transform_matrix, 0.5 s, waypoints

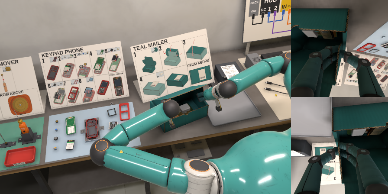R 531 -60 114, 68 2 -74, 0 100 2, 0, tips 0 -8 145, 12 6 145, -12 7 146. L 529 155 116, 67 -14 -73, 9 99 -11, 0, tips 0 7 144, 12 -6 145, -12 -6 145. Base. Camera -320 522 1096, 68 -23 -69, -38 -92 -6
right matrix: -0.737 -0.002 0.676 0.531 0.012 1.000 0.016 -0.060 -0.676 0.020 -0.736 0.114; gripper: 0.000; thumb: 0.000 -0.008 0.145; index: 0.012 0.006 0.145; middle: -0.012 0.007 0.146
left matrix: -0.741 0.089 0.665 0.529 -0.010 0.990 -0.144 0.155 -0.671 -0.113 -0.732 0.116; gripper: 0.000; thumb: 0.000 0.007 0.144; index: 0.012 -0.006 0.145; middle: -0.012 -0.006 0.145
base: 0.000 0.000 0.000

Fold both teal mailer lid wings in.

right matrix: -0.720 -0.028 0.693 0.530 -0.027 1.000 0.012 -0.062 -0.693 -0.010 -0.721 0.111; thumb: 0.000 0.016 0.131; index: 0.012 -0.012 0.136; middle: -0.012 -0.009 0.138
left matrix: -0.729 0.118 0.674 0.530 0.028 0.989 -0.142 0.158 -0.684 -0.085 -0.725 0.110; thumb: 0.000 -0.016 0.130; index: 0.012 0.013 0.135; middle: -0.012 0.009 0.138
